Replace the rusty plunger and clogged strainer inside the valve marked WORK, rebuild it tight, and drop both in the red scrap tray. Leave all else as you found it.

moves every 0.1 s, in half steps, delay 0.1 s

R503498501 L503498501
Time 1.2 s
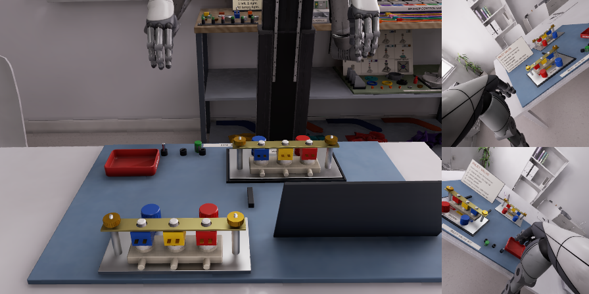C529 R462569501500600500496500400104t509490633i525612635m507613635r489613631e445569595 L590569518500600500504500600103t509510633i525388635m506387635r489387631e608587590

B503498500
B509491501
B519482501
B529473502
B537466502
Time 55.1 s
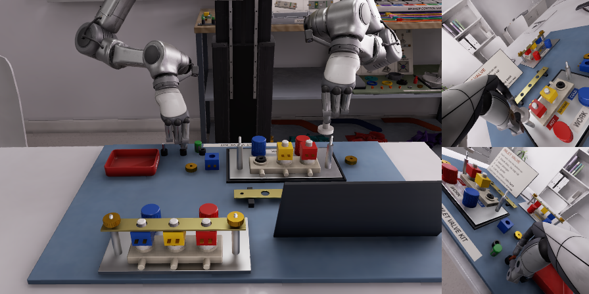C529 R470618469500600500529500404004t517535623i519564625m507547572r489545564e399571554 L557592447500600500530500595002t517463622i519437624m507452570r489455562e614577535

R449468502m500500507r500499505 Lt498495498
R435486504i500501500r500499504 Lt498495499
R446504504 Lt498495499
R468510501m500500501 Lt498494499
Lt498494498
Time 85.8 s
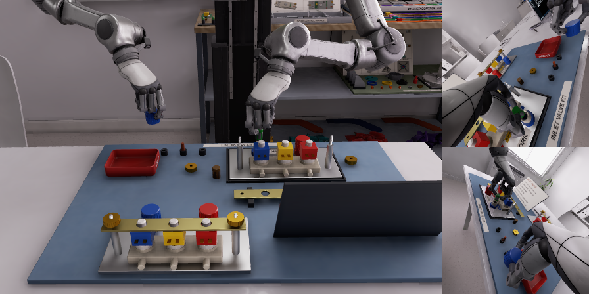C529 R451602479500600500565500424015t516530622i518573624m507548568r489547560e369533555 L520608464500600500557500582006t517466622i518435624m507452570r489454562e611574526

hold
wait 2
L503500501
L502506499e503496497
L502514499e502498499
L503518501e501502502
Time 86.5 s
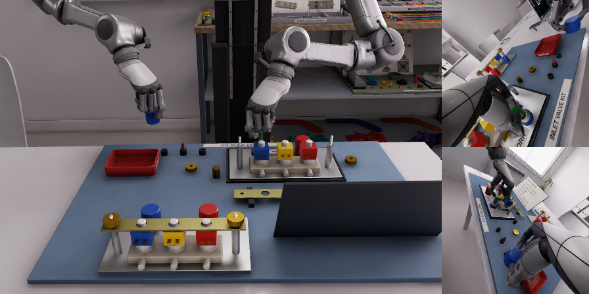C529 R451602479500600500565500424015t516530622i518573624m507548568r489547560e369533555 L520610464500600500557500582006t517466622i518435624m507452570r489454562e611574527

L503520503
L503516503
L501510504
hold
hold
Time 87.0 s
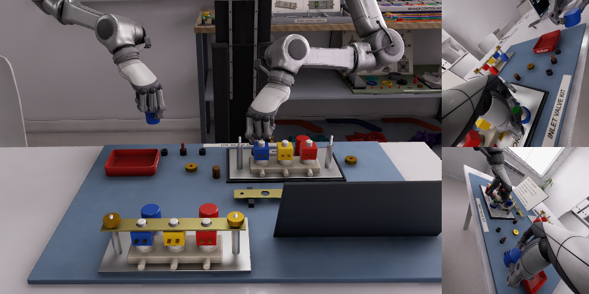C529 R451602479500600500565500424015t516530622i518573624m507548568r489547560e369533555 L520614464500600500557500582006t517466622i518435624m507452570r489454562e611575528

Lt500496499
Lt500497499i501503499
Lt500499500i500501500
L503500501t500501500i500499500
hold
Lt500501500i500499500
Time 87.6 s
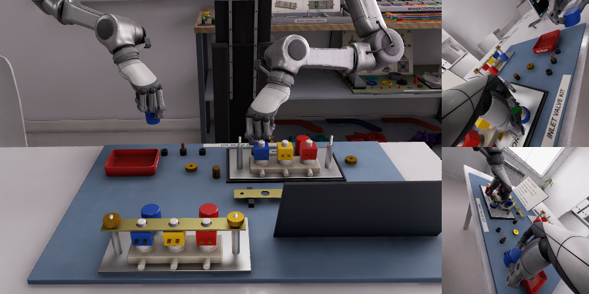C529 R451602479500600500565500424015t516530622i518573624m507548568r489547560e369533555 L520614464500600500557500582007t517466622i518434624m507452570r489454562e611575528

L501498502t500501500i500499500
R506498500 L501492502t499503500i499497500
R526498496 L501476502t499507500i499491500m500501503r500501503
R552498491 L503456501t499506500m500501506r500501505
R582498485 L511430500500498500500t499503500i499495500m500501507r500502507
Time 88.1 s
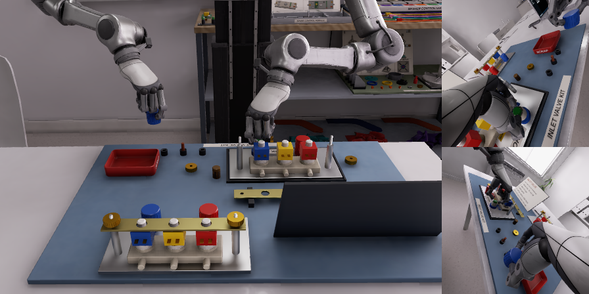C529 R453602479500600500565500424015t516530622i518573624m507548568r489547560e370535553 L520613464500600500557500582012t516470622i518430624m507452570r489455562e611575528

R604496479 L525414497500496500500i500499500m499500506r500501506
R611496477 L557430493500488500500m499500504
R613496476 L587458488500482500500m500500503r500500502
R614496478 L608482486500478500500
R614496480e588550428 L613494487500478500500e568476538
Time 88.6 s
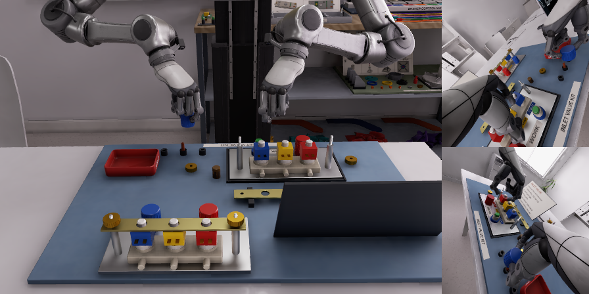C529 R477602473500600500565500424015t516530622i518573624m507548568r489547560e386553539 L530597462500600500551500586018t516473622i517425624m506453579r489456570e618571526

R612496478e591542431 L612498485500476500500e566474539
R611496476 L606498485499476498500
R611498476 L586500490499482498500
R608498480 L562500493500488500500
R584502485 L533498496500494500500
